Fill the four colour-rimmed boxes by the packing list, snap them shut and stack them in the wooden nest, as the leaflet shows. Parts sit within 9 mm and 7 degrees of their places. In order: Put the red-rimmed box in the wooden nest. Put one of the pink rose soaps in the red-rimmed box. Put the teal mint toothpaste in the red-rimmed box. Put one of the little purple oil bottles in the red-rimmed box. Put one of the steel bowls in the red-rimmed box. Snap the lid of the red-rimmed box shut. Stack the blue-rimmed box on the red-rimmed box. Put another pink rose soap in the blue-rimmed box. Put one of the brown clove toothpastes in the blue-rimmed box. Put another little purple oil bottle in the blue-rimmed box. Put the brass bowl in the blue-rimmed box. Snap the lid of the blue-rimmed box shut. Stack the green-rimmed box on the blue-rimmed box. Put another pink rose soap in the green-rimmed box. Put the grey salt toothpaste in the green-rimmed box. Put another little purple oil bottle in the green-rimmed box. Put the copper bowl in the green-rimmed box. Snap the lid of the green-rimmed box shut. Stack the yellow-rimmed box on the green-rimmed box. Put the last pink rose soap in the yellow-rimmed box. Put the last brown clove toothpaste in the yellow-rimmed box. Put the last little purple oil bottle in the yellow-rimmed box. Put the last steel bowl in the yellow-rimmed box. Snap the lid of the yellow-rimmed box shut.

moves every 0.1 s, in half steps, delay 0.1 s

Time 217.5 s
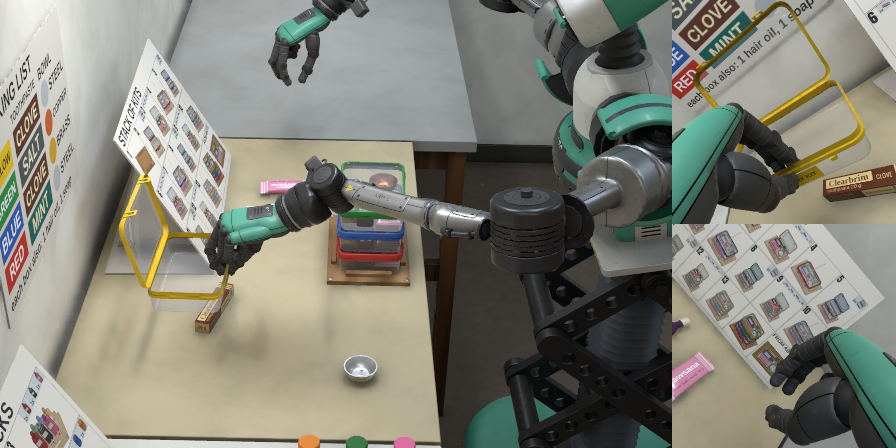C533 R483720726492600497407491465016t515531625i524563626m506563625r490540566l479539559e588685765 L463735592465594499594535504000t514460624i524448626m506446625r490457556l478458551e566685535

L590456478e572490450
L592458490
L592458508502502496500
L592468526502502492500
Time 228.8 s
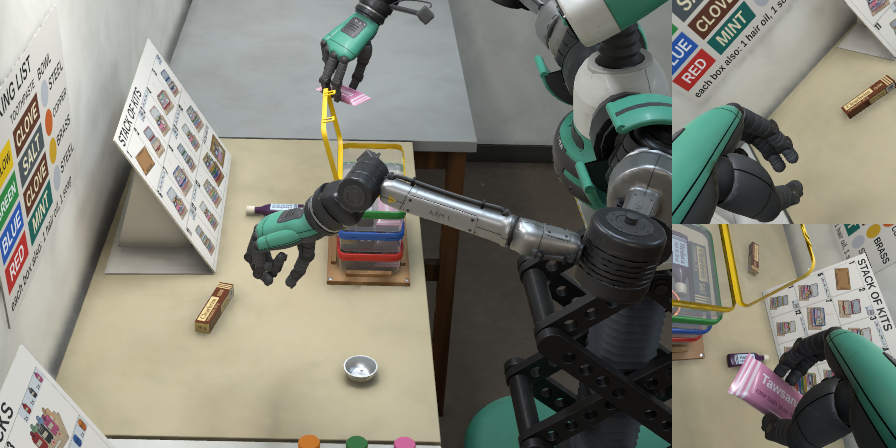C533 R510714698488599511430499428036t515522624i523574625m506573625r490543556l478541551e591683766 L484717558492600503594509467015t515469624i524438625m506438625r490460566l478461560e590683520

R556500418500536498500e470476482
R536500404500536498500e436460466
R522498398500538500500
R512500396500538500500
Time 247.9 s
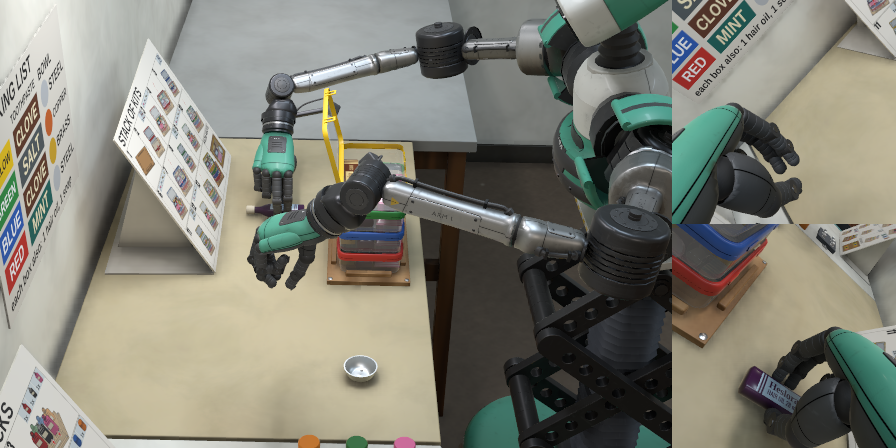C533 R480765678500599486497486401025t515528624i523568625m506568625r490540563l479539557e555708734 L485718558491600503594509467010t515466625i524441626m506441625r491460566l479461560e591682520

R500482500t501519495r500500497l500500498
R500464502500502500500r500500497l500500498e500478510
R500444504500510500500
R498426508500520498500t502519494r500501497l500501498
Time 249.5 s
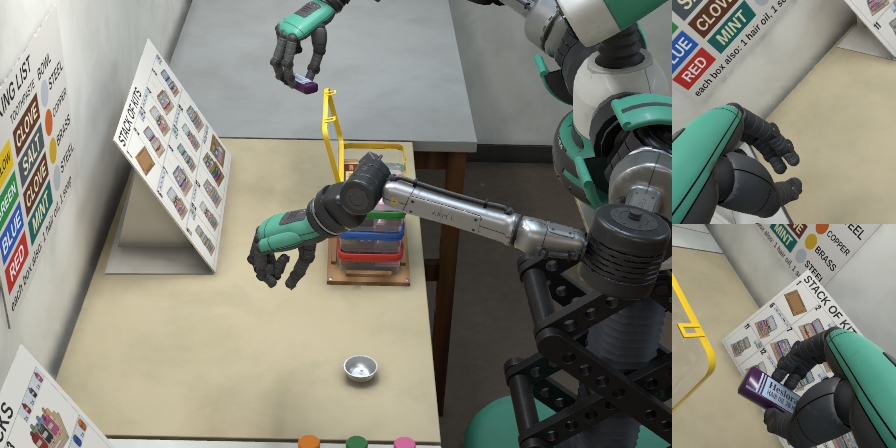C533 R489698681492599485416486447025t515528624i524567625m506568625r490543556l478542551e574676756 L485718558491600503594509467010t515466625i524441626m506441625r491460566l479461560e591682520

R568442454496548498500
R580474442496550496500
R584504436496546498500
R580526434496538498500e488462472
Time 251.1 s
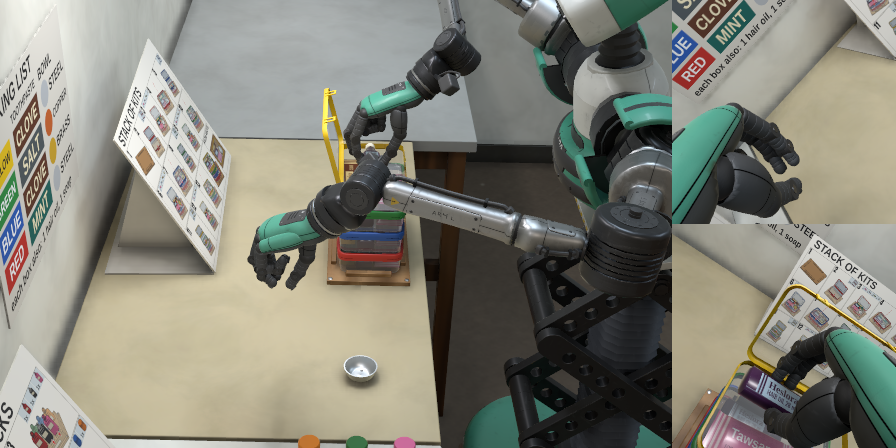C533 R520717639486598487401486500025t515528624i524567625m506568625r490543556l478542551e558663731 L485718558491600503594509467010t515466625i524441626m506441625r491460566l479461560e591681520

R498510500498502500500
R496522500
R496528500500502500500
R498528500
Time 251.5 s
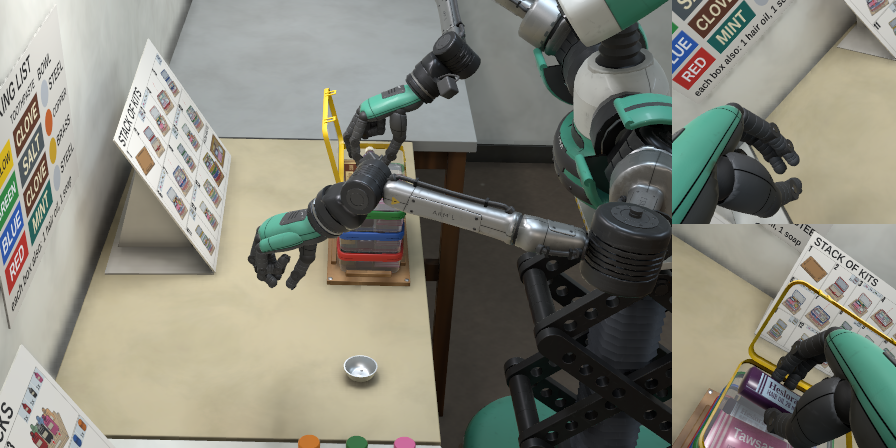C533 R520719639486598486401486501025t515528624i524567625m506568625r490543556l478542551e557664731 L485718558491600503594509467010t515466625i524441626m506441625r491460566l479461560e591681520

R500526500
R500524500
R500518500
R500514500t501515496i499493499m500493498
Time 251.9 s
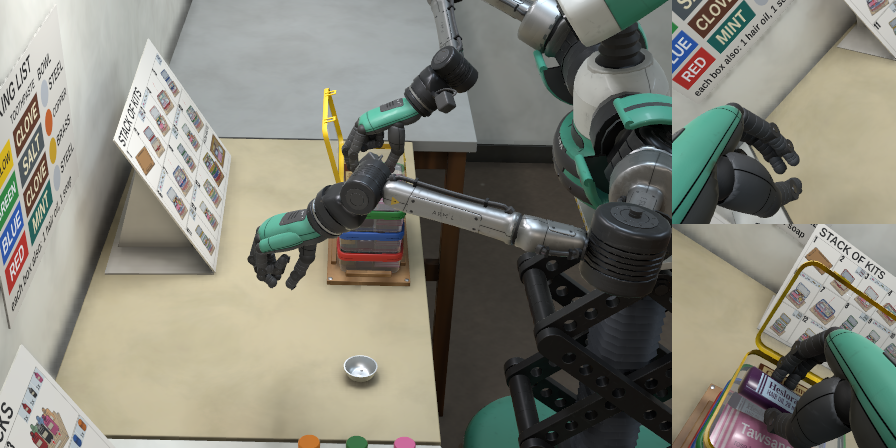C533 R519725639486598486401486501025t515528624i524567625m506568625r490543556l478542551e556667730 L485718558491600503594509467010t515466625i524441626m506441625r491460566l479461560e591681520

Rt500505499i500498500m500497500
Rt500499500i500501500m500501500
Rt500499500
Rt500499500i500502500m500502500
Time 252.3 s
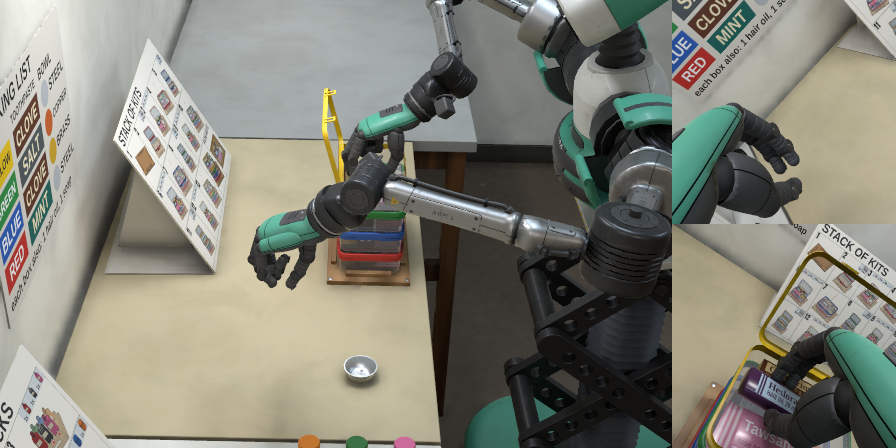C533 R519726639486598486401486501027t515527624i524568626m507568625r490543556l478542551e555667730 L485718558491600503594509467010t515466625i524441626m506441625r491460566l479461560e591681520

Rt500498500i500502500m500502500
Rt500496500i500504500m500504500
Rt500496500i500503500m500502500r500499502l500499501
Rt500497500i500501500r500498504l501498503
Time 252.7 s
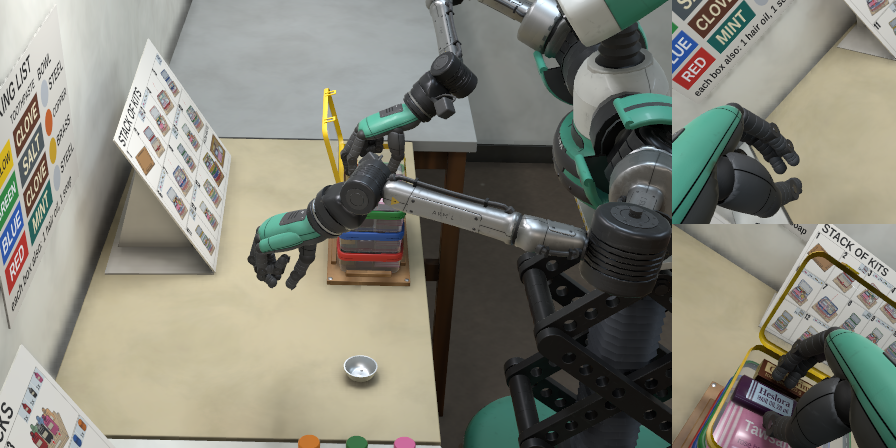C533 R519726639486598486401486502032t515524624i524571626m507572625r490543556l478542551e555667730 L485718558491600503594509467010t515466625i524441626m506441625r491460566l479461560e591681520

Rr500499503l501498506
Rr500499506l500500504
Rl500499502
R502498500r500499505l500500502
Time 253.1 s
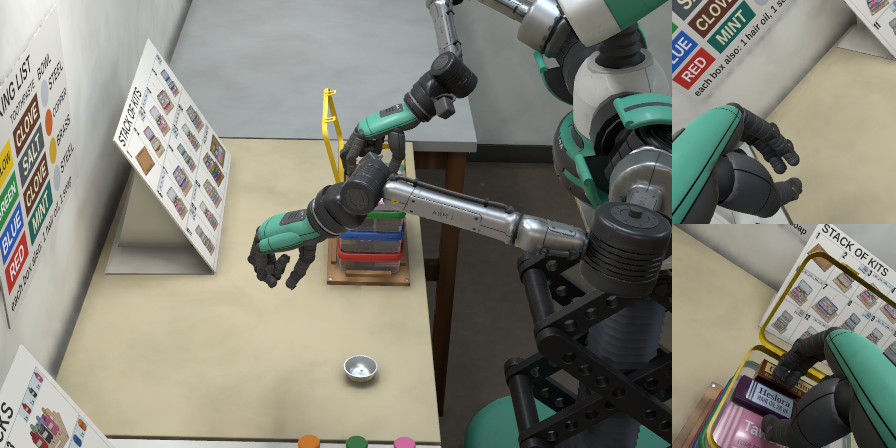C533 R519726639486598486401486502036t515521624i524572626m507572625r490541561l478540556e555667730 L485718558491600503594509467010t515466625i524441626m506441625r491460566l479461560e591681520

R502492500r500500502
R500484500r500500502
R500476500l500500501e508482504
R500472500e508482502
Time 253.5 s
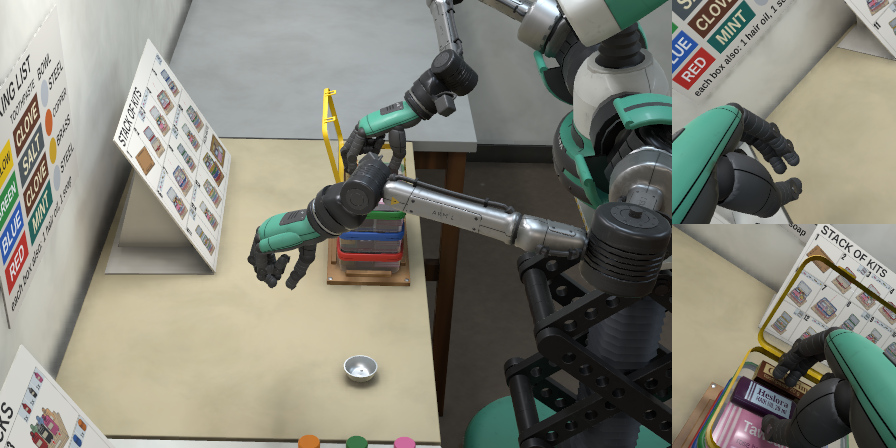C533 R520725639486598486401486502036t515521624i524572626m507572625r490540565l478540558e556667730 L485718558491600503594509467010t515466625i524441626m506441625r491460566l479461560e591681520

R500480500
Rl501500501
hold
Rl501499501
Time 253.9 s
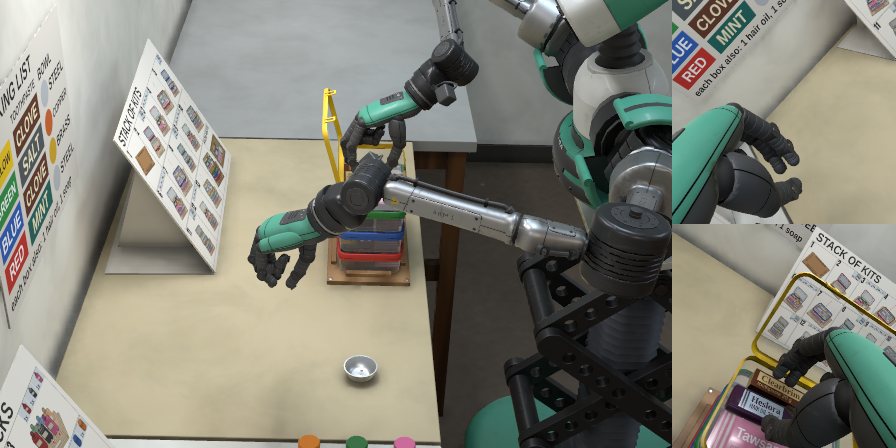C533 R519721639486598486401486502036t515521624i524572626m507572625r490540566l479540559e557664730 L485718558491600503594509467010t515466625i524441626m506441625r491460566l479461560e591681520

R502496502 L502502500500502500500
R508478506500498500500 L514518506498512498500
R512460516500496498500 L530538512498522498500t500501500i500499500m500499500
R518466546502494494500 L546558518498532496500
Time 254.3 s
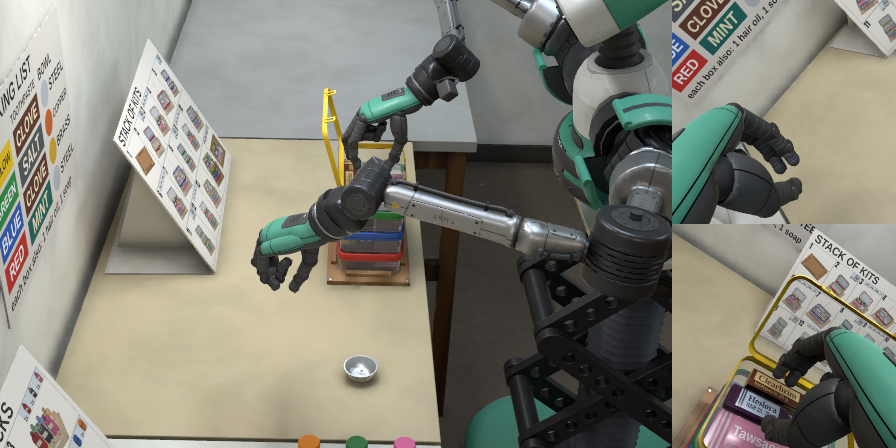C533 R520718640486598486401486501036t515521624i524572626m507572625r490540566l479539560e557664731 L487720559492600503592508461010t515466625i524441626m506441625r491460566l479461560e592682519

R522484578504492488500 L556570522498538496500t500502500i500498500m500498500
R520500596504490482500e562522588 L560574526496542494500
R516508600504490480500e568530586 L560574526496544494500
R510512600504490484500e574534580 L558574524496542496500t500501500i500499500m500499500
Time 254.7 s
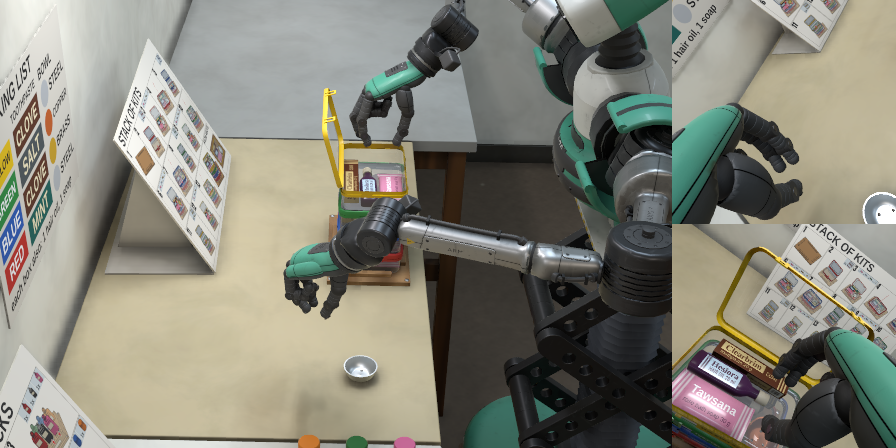C533 R525715656496599488400496494036t515521624i524572626m507572625r490540566l479539560e567666746 L499736563497600502577504436014t515467625i524439626m506439625r491460566l479461560e597687517

R504514598504490488500t500501500 L554568520496538496500m500499500
R492510598504490494500 L544556516498532496500
R478510596502490500500m500499500 L532542514498524498500t500501500
R464508594502490508500 L518522508498512498500
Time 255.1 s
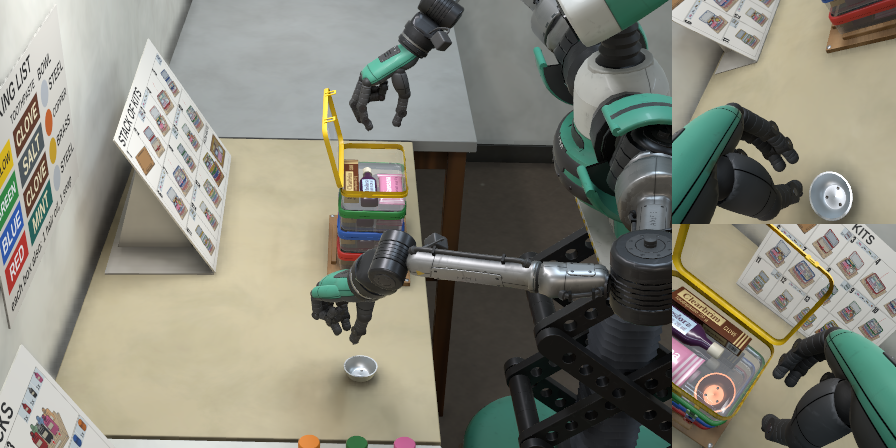C533 R524718678503599491401502487035t515522624i524572626m507572625r490540566l479539560e583675761 L509749567499600500557501418015t515468625i524438626m506438625r491460566l479461560e599689517

R456508590504490514500 L506506502500504498500
R448504584504490516500
R440504578504490516500
R434502574504490510500
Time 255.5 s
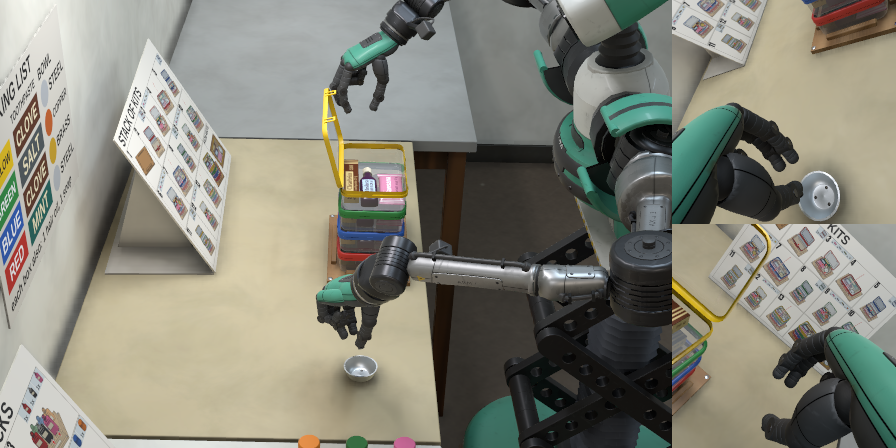C533 R514719696495600492402493479035t515522624i524572626m507571625r490540566l479539560e597683768 L511751568500600500554500416016t515469625i524438626m506438625r491460566l479461560e599690517

R432502574504492504500i500499500
R430500572504492502500
R430500570504490502500
R432500566504490502500e472488492
